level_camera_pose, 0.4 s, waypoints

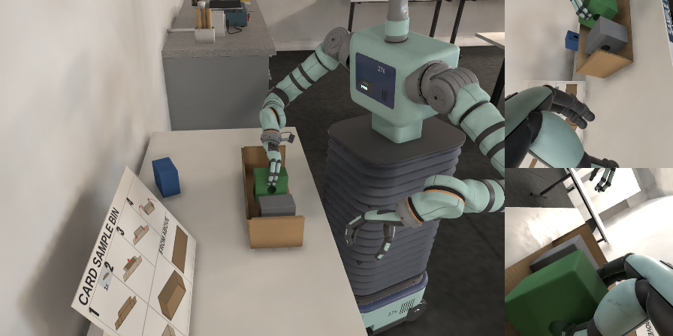R 49 685 1022, -21 92 -32, 13 -30 -95, 49, tips 13 11 105, 17 74 106, 4 72 105. L 244 619 651, -33 91 -27, 75 8 -65, 50, tips 13 -8 104, 18 -70 105, 3 -71 105. Base. Camera 1511, 0 53 85, 100 1 0
R512671506479592468513470405049t500500500i500500500m500500500 L561655413467591473575508435050t500500500i500500500m500500500 B500500500

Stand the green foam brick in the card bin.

R512678506479592468513470405046t500503500i500501500m500498500 Lt500499500
